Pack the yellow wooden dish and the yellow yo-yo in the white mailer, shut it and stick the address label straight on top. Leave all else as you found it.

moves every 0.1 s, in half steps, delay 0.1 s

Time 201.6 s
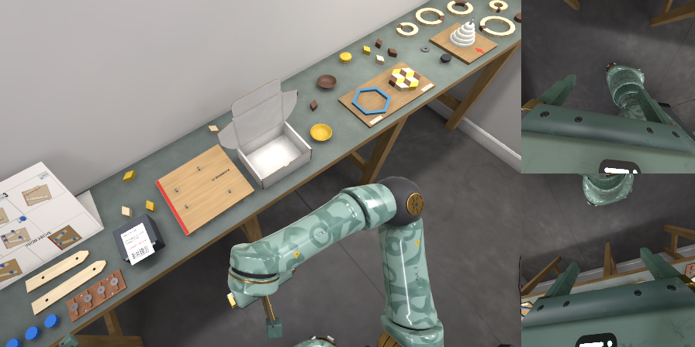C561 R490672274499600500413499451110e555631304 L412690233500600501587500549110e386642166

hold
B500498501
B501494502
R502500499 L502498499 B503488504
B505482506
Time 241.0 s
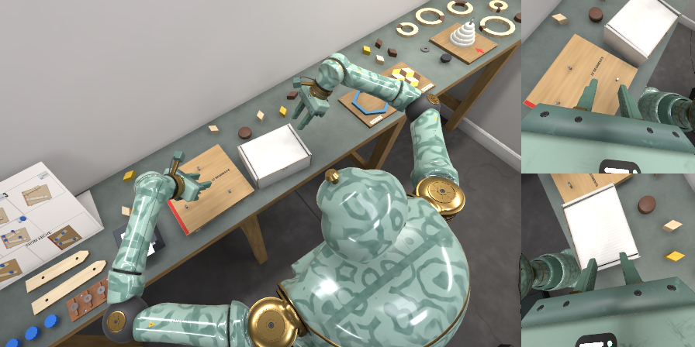C561 R518701411450585484469500595041e611677398 L442699358533578553579508440038e416671260

L447512415506502536500
L446512413506502537497
L446512413506502537500
L446512413506502537500
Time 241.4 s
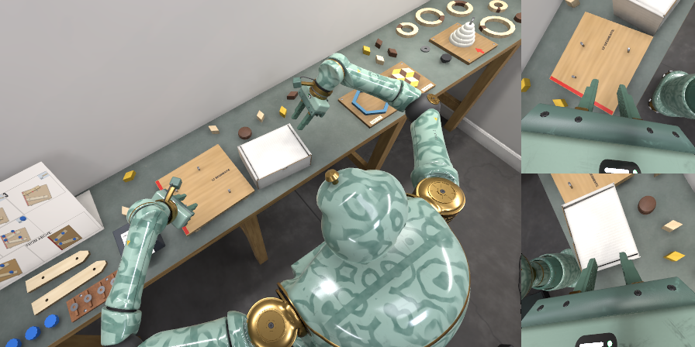C561 R518700411450585484469500595041e611677398 L431702341513581557573531440035e417672241

L446510413506502536500
L446510413506500536500
L446510413506500537500
L446510413506502537497
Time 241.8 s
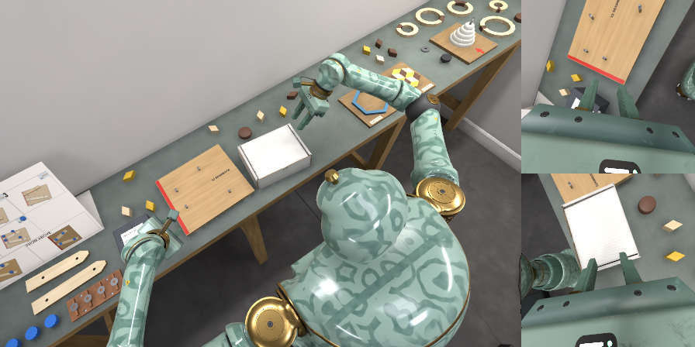C561 R518700411450585484469500595041e611677398 L420705323492578561562552442035e424673220

L446508413506502537500e566510408
L449508414506502537497
L451508417507502535500
L452508419506502533500
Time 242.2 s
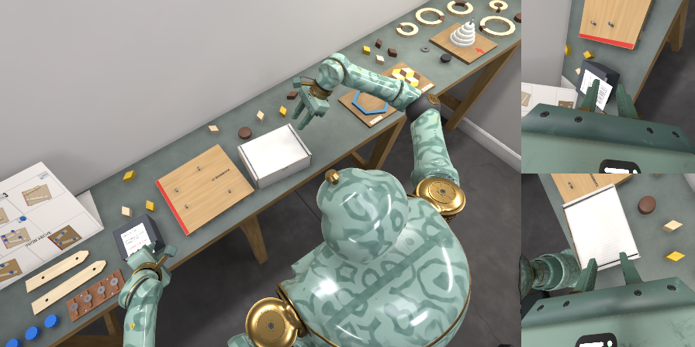C561 R518700411450585484469500595041e611677398 L409707305472570566545570444031e438675201

L461504435503500528500
L473502453502500521500e545516469
L487502475
hold
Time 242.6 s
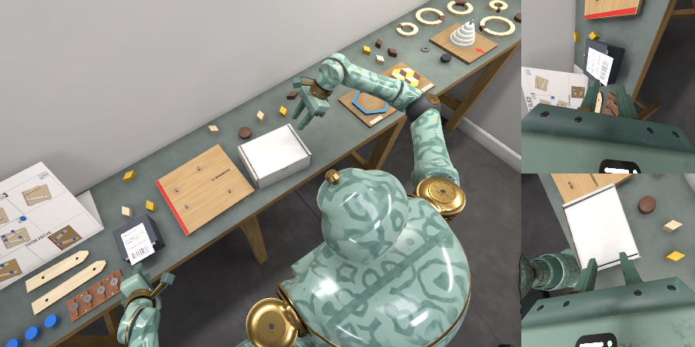C561 R518700411450585484469500595041e611677398 L401708293461562568531579446031e451677190

hold
hold
hold
L497508506507500505500
L491516514516500509500
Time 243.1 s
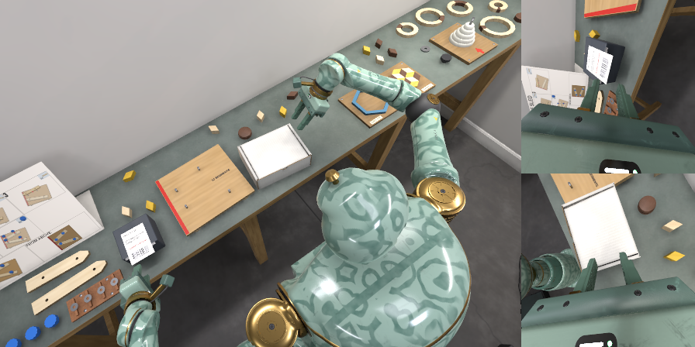C561 R518700411450585484469500595041e611677398 L401708293460561568531579447031e452678189

L488522520520500512500
L487524523523500513500
L488528525524500515500
L487528527523500513500
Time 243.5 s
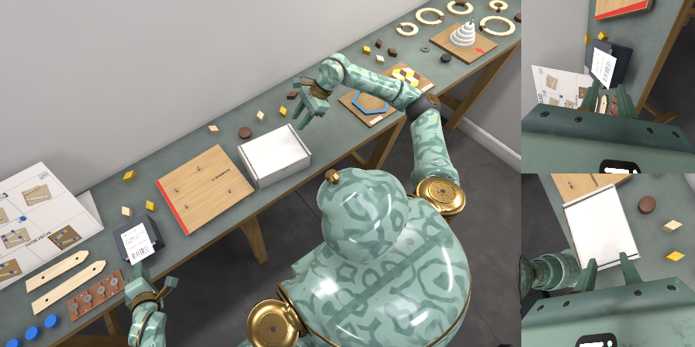C561 R518700411450585484469500595041e611677398 L398713298456547576523588459031e453682189

L485524531516500509500
L480520535513500507500e483550523
L480516535
L484510529503500501469
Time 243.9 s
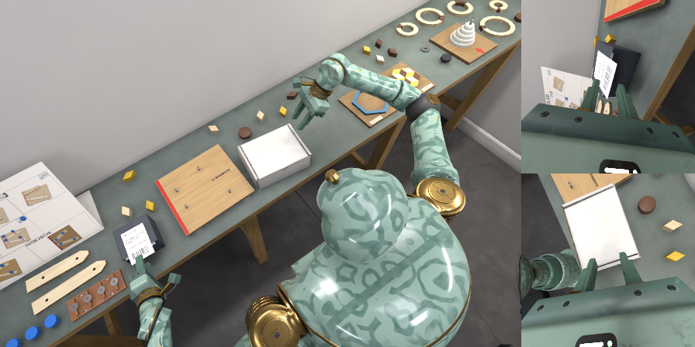C561 R518700411450585484469500595041e611677398 L395718305453535581518594470031e451692193

L491502516
L498496505
L500500500
hold
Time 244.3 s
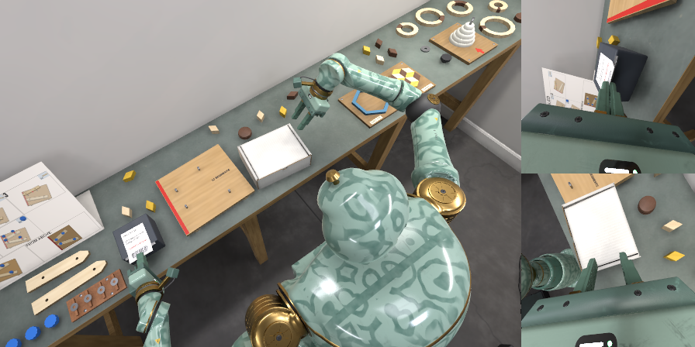C561 R519700411450585484469500595041e611677398 L393717308453533582517594471000e447695196

hold
L501504497
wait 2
L503486494
L505466488
L509442484495500498500e506468486
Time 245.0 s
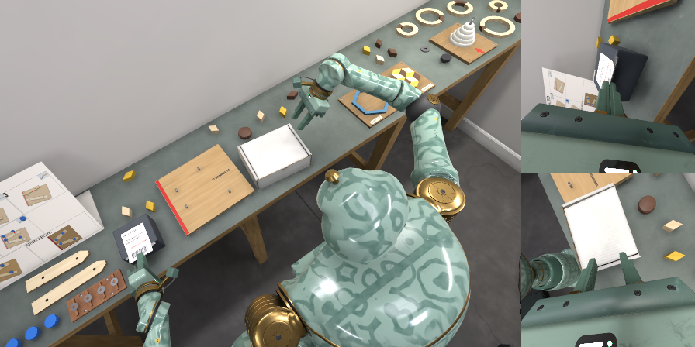C561 R518701411450585484469500595041e611677398 L393716308453534582517594471000e447694196

L509430484495500498500
L510422490494500497500
L511422503494500497500
L517436536
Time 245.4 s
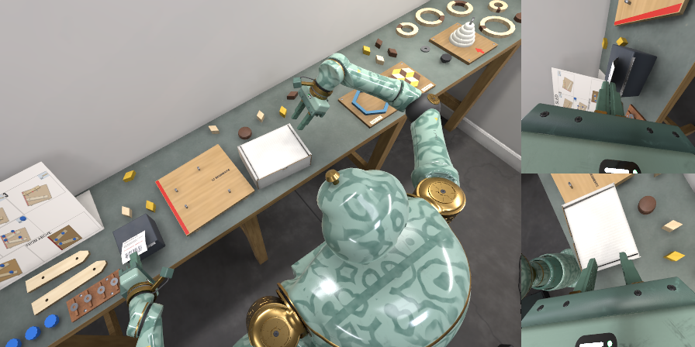C561 R518700411450585484469500595041e611677398 L395703305454537580519593468000e448687193

L522458570497502499500
L523480594
L524494603
L525500605503500501500
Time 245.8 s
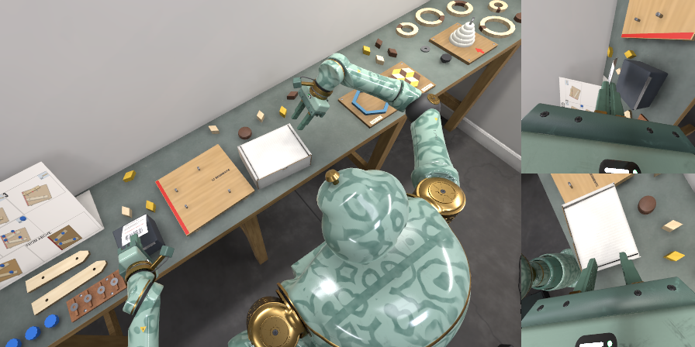C561 R518700411450585484469500595041e611677398 L399694317455540580520591465000e437681202

L527502606503502501500
L535502604503502501500
L544502599503502501500
L554500592503502501500e463466604
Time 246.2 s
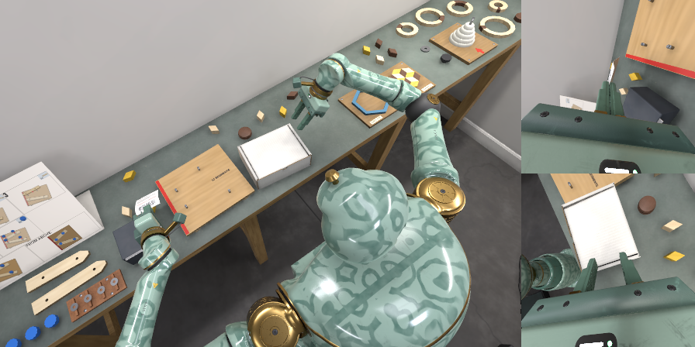C561 R518700411450585484469500595041e611677398 L405694339456539580519592465000e423674222

L562500587
L573498581501502502500
L580500573503502501500
L586498567503502501500
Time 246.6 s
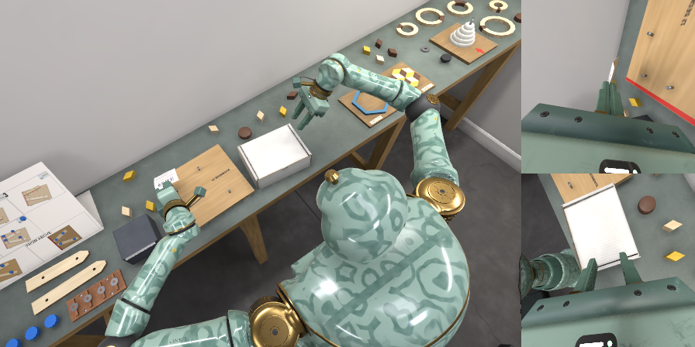C561 R518700411450585484469500595041e611677398 L415694356456539581518592466000e417667245

L589498564e504482609
L593498559503502501500e514480611
L597500554
L600504546501504502500
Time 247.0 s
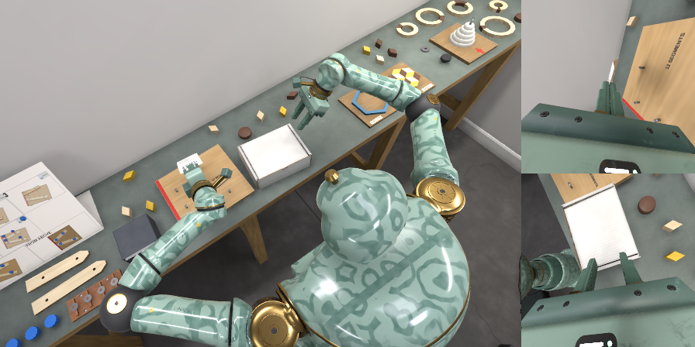C561 R518700411450585484469500595041e611677398 L433694370457537582518593467000e417664267

L601502541
L605504535502502499500e543494602
L606504532502502499500e550494598
L607504531e558496596
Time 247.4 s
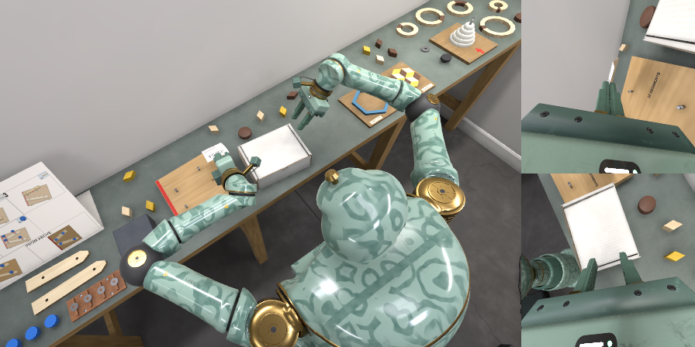C561 R518701411450585484469500595041e611677398 L457695380458536583516593468000e424662289

L606504529501502502500e565500592
L605504527503502501500e571504587
L605504527e578506581
L603504527502504499500e579508571
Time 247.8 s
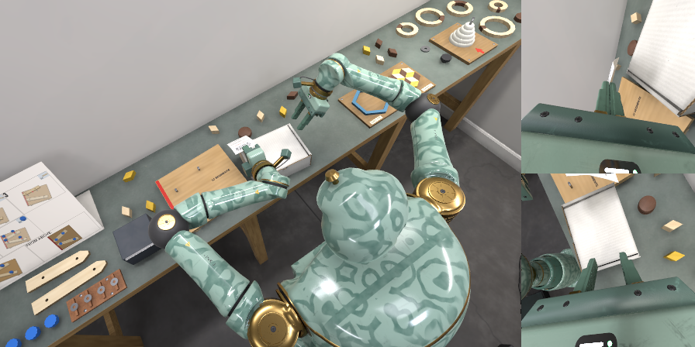C561 R518701411450585484469500595041e611677398 L479697386459535584515594468000e438662308

L597504525e575504560
L578504519501502502500e566506546
L555502514
L529500507
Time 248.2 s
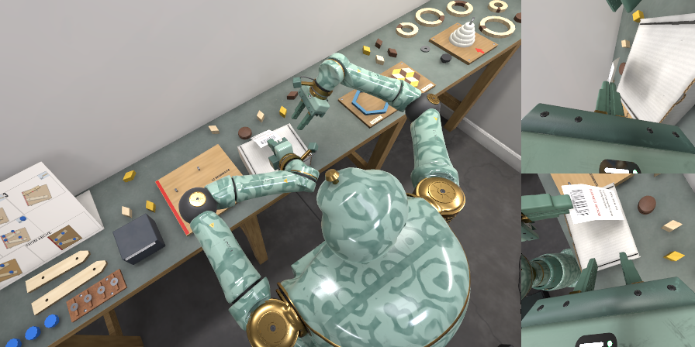C561 R518700411450585484469500595041e611677398 L498698392460534585515594469000e453663321

L510498502
hold
hold
L496518497
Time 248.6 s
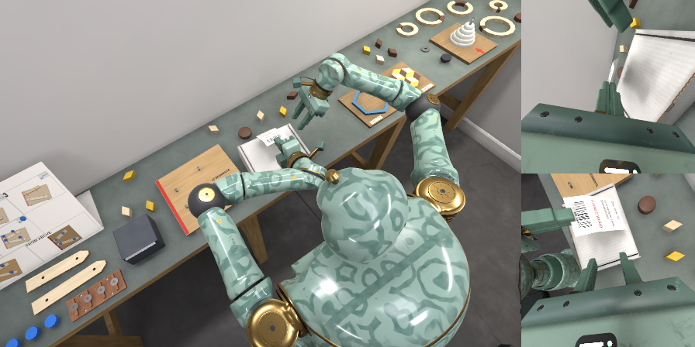C561 R518700411450585484469500595041e611677398 L502698393460534585514594469000e457664323

L494538494
L496546493
R497502499 L501542493
R485514497501506497500 L504536491
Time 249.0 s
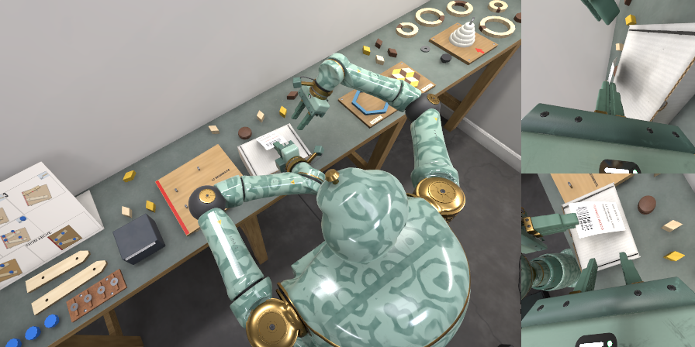C561 R518701411450585484469500595041e611677398 L501703392460534585514594469000e456668323

R468530495500512496500 L506534490
R449540486502514495500 L505530488
R439544480501512497500 L505528488
R434542474 L505526488e504512503
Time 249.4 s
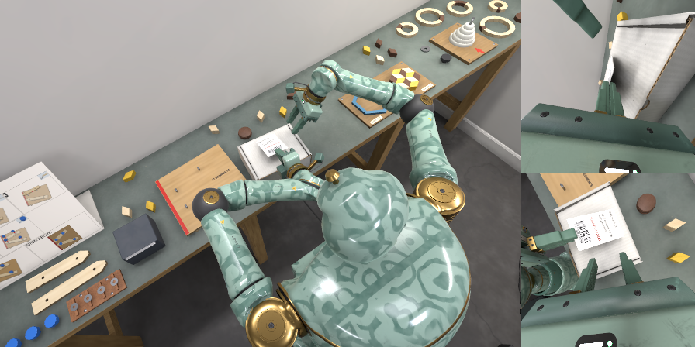C561 R512706410451586487475500597041e606679398 L502711390460534585514594469000e457673324

R437538471 L504526491e504510503
R445536473 L503516494
R456534478
R475532486
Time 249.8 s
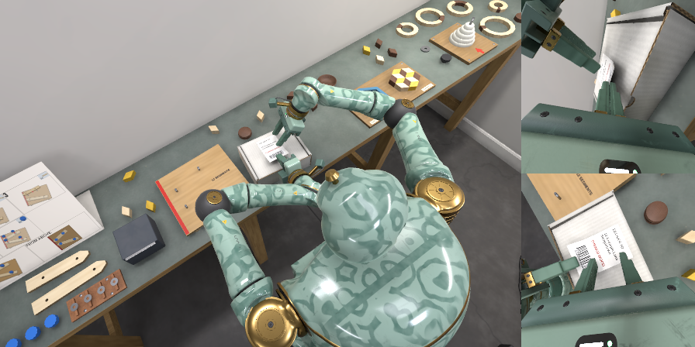C561 R499715405451587488477500597041e596684399 L502717389460534585514594469000e458675325

R492530493
R502516499
R503508501
hold
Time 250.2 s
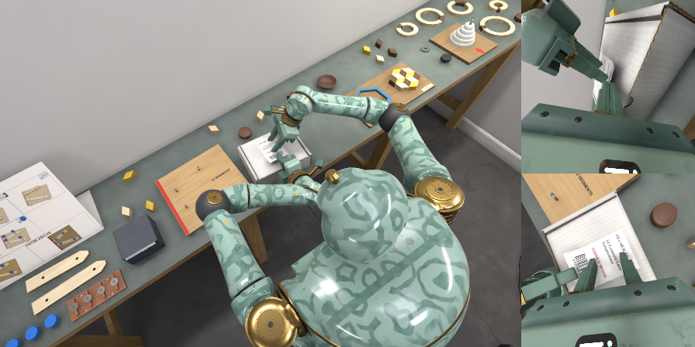C561 R496720403451586488477500597041e593687398 L502717388460535585515594468000e458676325

hold
hold
L501494497503500501513
L501494497503502501500
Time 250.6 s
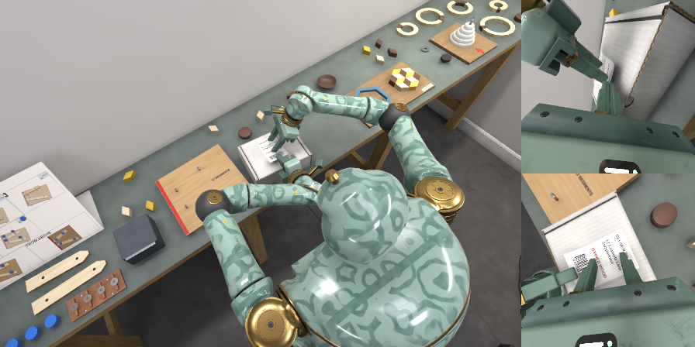C561 R496720403451586488477500597041e593687398 L502717388460535585515594468000e458675325

L504492491503506501500
L508496485500510500500
L507496483500510500500
L506496486500512500500
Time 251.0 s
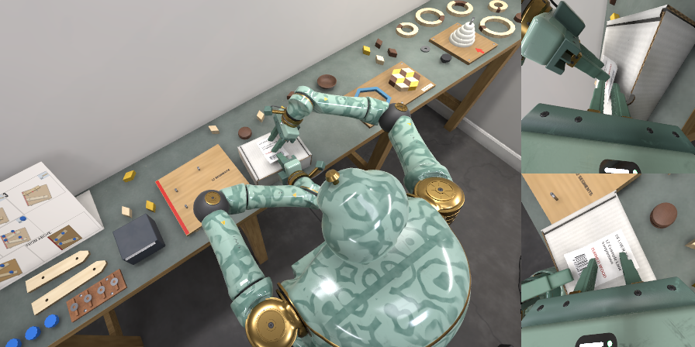C561 R496720403451586489477500597040e593687398 L503716387463534586514594469013e456674324

L507494483500514500500
R500502500 L503490476500516500500
R502488499 L492480459497520499500
R505474493 L478470446493524499509
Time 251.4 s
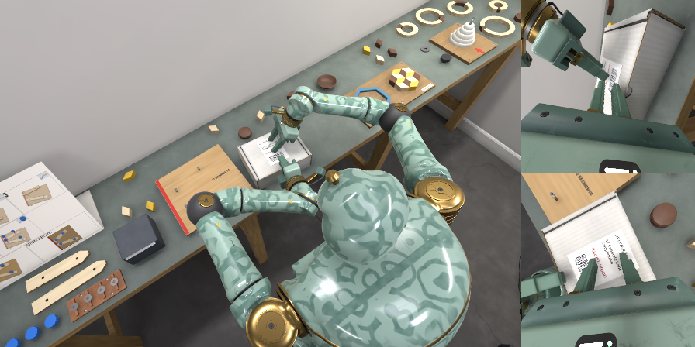C561 R496720403451586489477500597040e593687398 L504714383472534590510594467013e452672322

R514474472 L455460449487520498500e423434428
R522486452 L434454463485512497513e424428414
R522502452 L421452479480506497500
R517514464 L413454490479502495511
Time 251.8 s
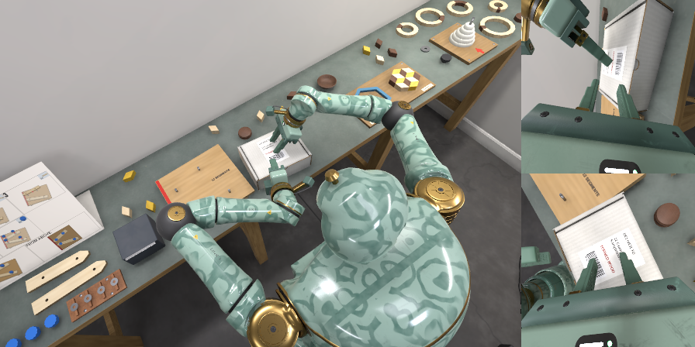C561 R498716398451586489478500597041e596685398 L496707373484541590507591459034e438660308

R509520479 L411454495479500495500
R504522491 L418458494480500497505
R504516498 L435466497485500497500
R502506499 L453474498490500498500
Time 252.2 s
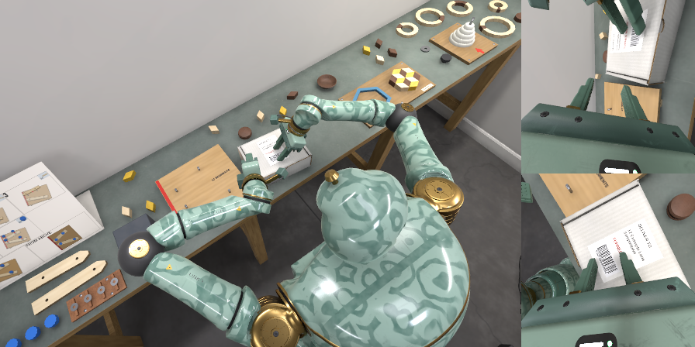C561 R501720393451586489478500597041e598688398 L478698372487555583509584446050e427651287

L476488497
L493496499498500501500
hold
hold
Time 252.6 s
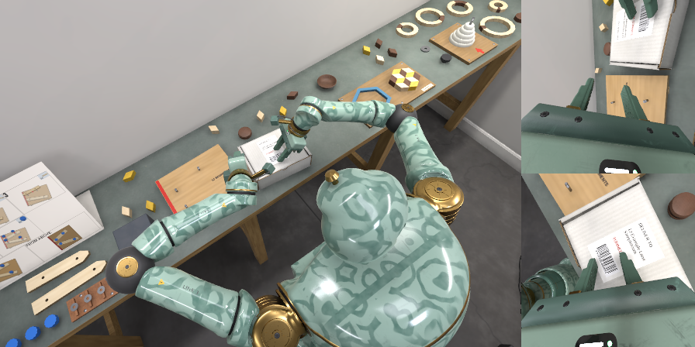C561 R501720393451586489477500597041e599688398 L472694371487558580509581442050e424649281

hold
hold
R505484502
R509466504499500498504
R514448506
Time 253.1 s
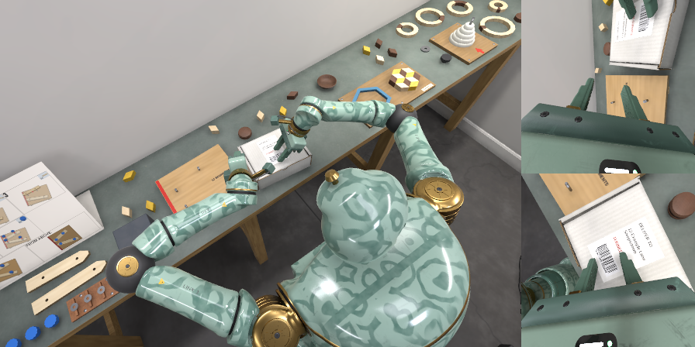C561 R501720393451586489477500597041e599688398 L472694371487558580509581442050e425649281

R523444508502500499505
R544444515
R563450525500500500505
R575454530 L502498499
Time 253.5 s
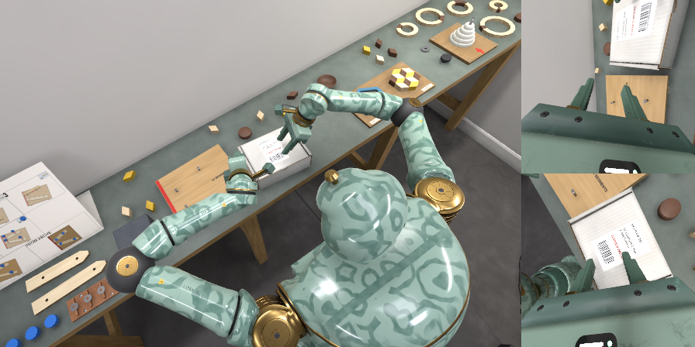C561 R506708395451587489478499597050e603681399 L472695372487558580509581442050e425649281

R580456530500500500505
R577458529
R571462526499500498505
R557470522
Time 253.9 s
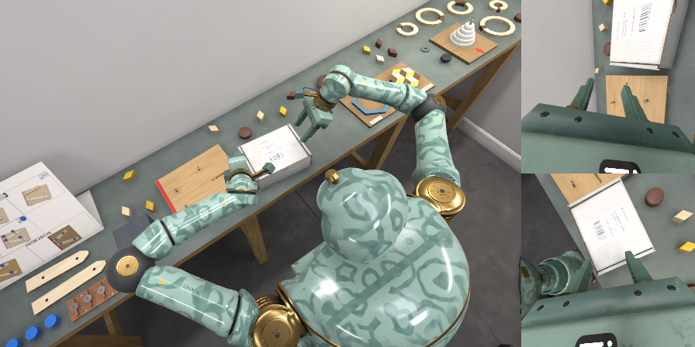C561 R522699401451586489478499597060e616677396 L472694372487558580509581442050e425649281

R540480515
R520488507
hold
hold
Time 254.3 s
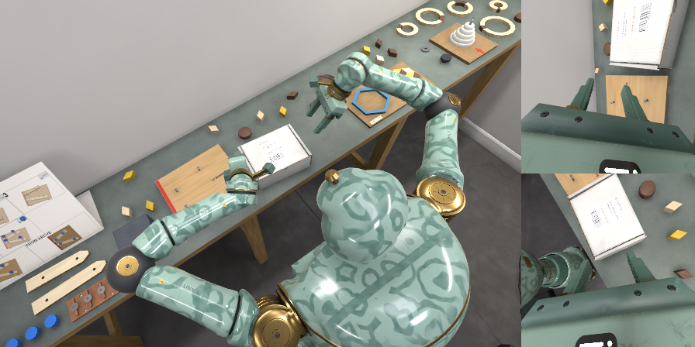C561 R531695405451587489478500598065e623675394 L472694372487558580509581442050e425649281

hold
hold
hold
hold
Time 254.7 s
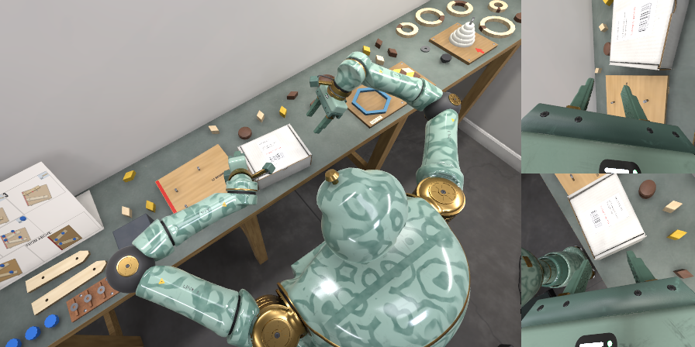C561 R531695405451587489478500597065e623674394 L472694372487558580509581442050e425649281

hold
hold
hold
hold
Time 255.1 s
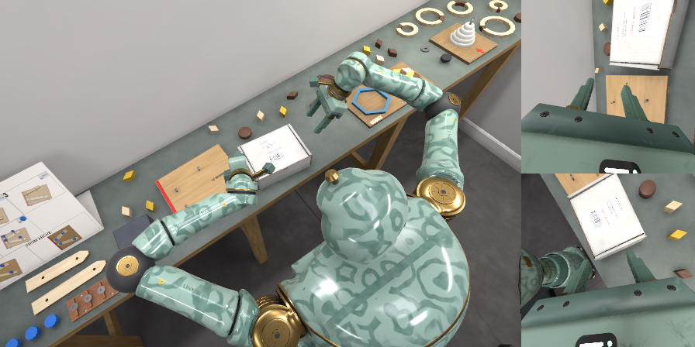C561 R531695405451587489478500597065e623674394 L472694372487558580509581442050e425649281

done
